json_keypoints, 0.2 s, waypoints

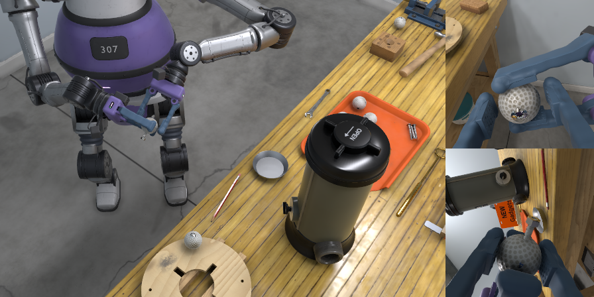R 552 126 142, 46 86 -23, -50 3 -87, 36. L 545 127 147, 71 -50 -50, -45 -86 22, 53. Camera 1415 199 1059, -64 9 -76, 11 99 2
{"right": {"points": [496.8, 23.2, 169.6, 566.1, 125.0, 166.0, 538.3, 126.8, 117.3]}, "left": {"points": [460.0, 187.4, 207.2, 528.3, 96.0, 155.2, 561.2, 158.6, 139.1]}}

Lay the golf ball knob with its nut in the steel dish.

{"right": {"points": [496.7, 23.2, 169.4, 557.1, 125.6, 150.1, 547.1, 126.3, 132.7]}, "left": {"points": [462.9, 184.6, 204.2, 531.2, 93.2, 152.2, 564.1, 155.8, 136.1]}}
